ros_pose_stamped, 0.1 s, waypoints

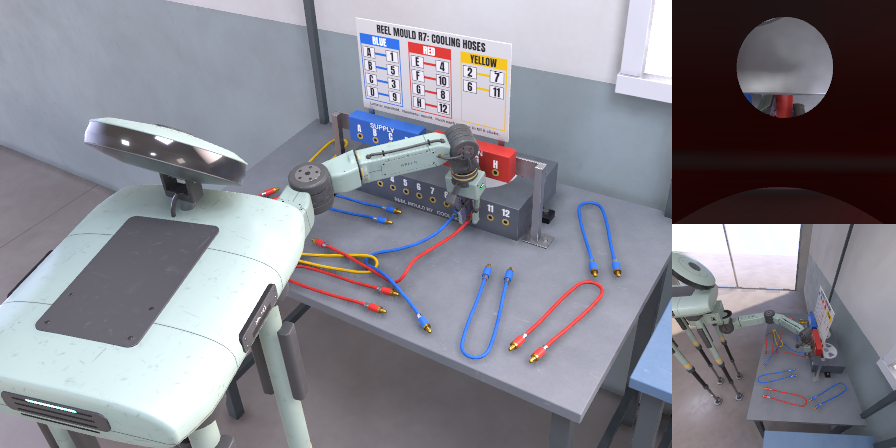R 829 -334 62, 19 -5 -98, -28 -96 -1, 16. Base. Camera -674 -620 1210, 73 32 -60, 32 -94 -11
pose: {position: {x: 0.8289, y: -0.3335, z: 0.0616}, orientation: {x: 0.985, y: -0.142, z: 0.098, w: 0.011}}
gripper: {position: 0.0162}
base: {forward: 0.0000, left: 0.0000, turn_left: 0.000}

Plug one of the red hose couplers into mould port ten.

pose: {position: {x: 0.8282, y: -0.3316, z: 0.0616}, orientation: {x: 0.985, y: -0.141, z: 0.098, w: 0.013}}
gripper: {position: 0.0304}
base: {forward: 0.0003, left: -0.0001, turn_left: 0.000}
